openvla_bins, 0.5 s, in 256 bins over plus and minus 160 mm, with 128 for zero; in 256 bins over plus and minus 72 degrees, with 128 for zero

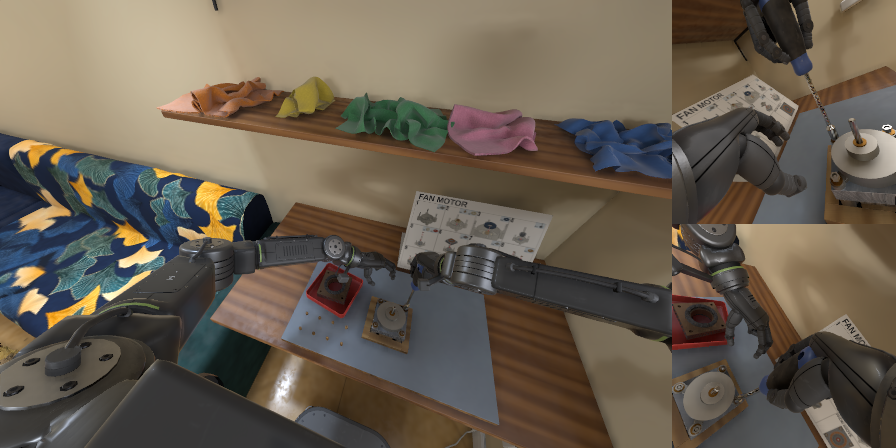R 211 142 569, -2 73 68, -11 -68 73, 21, tips 13 21 104, 21 56 106, 5 55 105, -9 36 47, -18 35 43. L 142 170 688, 39 76 52, -91 40 9, 49, tips 13 -8 104, 20 -70 106, 5 -70 105, -8 -34 55, -18 -33 50. Base. Camera 751, 0 -70 -71

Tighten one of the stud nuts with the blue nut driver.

127 124 124 127 104 105 21 128 128 128 128 128 128 128 128 128 128 128 128 128 128 128 128 128 128 128 128 128 157 128 128 128 128 128 128 128 128 128 128 128 128 128 128 128 128 128 128
